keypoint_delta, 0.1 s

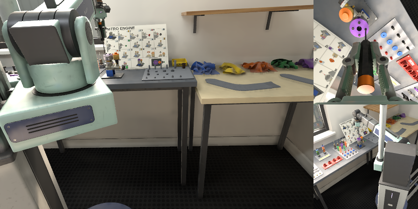R -301 74 1041, 0 100 0, -68 0 -74, 17. Base. Camera 1161, -2 44 90, 100 5 0

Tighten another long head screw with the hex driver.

R501500500474500493524500507
